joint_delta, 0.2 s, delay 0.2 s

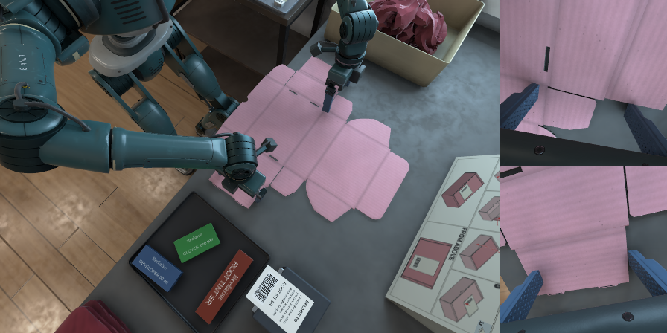R joints 104 29 -125 82 -70 67 -46, 514 -185 19, -7 0 -100, 100 1 -7, 110. L joints 93 34 -108 76 95 -68 42, 572 201 21, 11 -6 -99, -1 100 -6, 110. Torso joints 321. Base. Camera 665 -313 652, -24 27 -93, 80 60 -3

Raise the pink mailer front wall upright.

R606510493695418445693457 L529483501593505431606500 B500500500
